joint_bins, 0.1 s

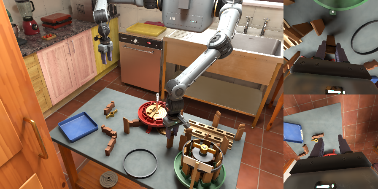R joints 74 85 -87 123 -80 -8 38, 329 -421 1101, 0 0 -100, -100 1 0, 48. L joints 75 9 -122 48 -54 10 13, 575 156 907, 0 0 -100, 84 -55 0, 33. Torso joints 772. Base. Camera 1353 395 1731, -72 -39 -58, -47 88 0

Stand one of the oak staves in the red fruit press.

128 128 128 128 128 128 128 130 132 132 130 136 125 126 130 0 128 128 128 128
